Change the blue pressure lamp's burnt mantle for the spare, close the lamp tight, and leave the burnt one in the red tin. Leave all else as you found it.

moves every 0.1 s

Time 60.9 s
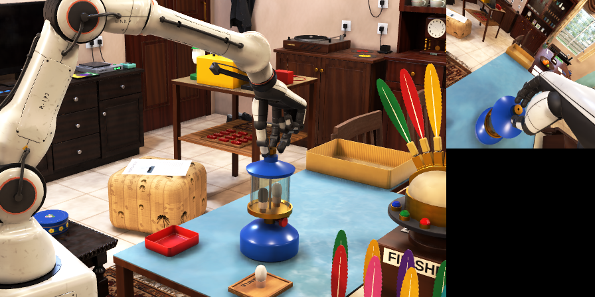C517 R528622649499600500563501577032t521540677i534593678m509593678r486557593l469556583e426533569

R499498499499523499500l501499502
R499499499499523499500
R498499500499523499500
R499499500499523499500
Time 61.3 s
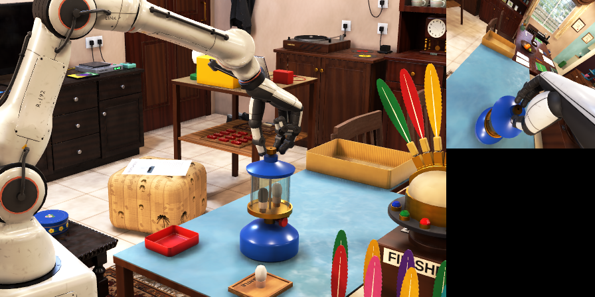C517 R528623649498600501586501550032t521540677i534593678m509593678r486557594l470555585e422532569

R499498500499524499500
R499498499499526499500
R499498499499528499500
R499499499499533499500
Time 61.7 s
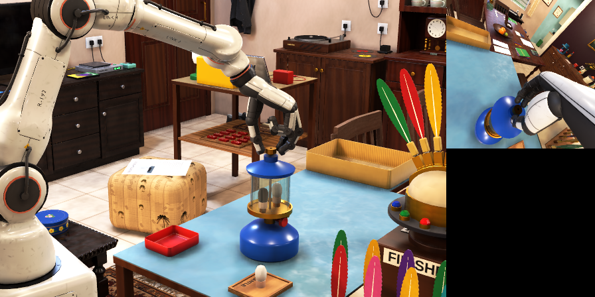C517 R528622649499600501599501512032t521540677i534593678m509593678r486557594l470555585e421532573

R499499499498540499500
R499499500498544500500
R500499500498543500500
R500500500498542500500
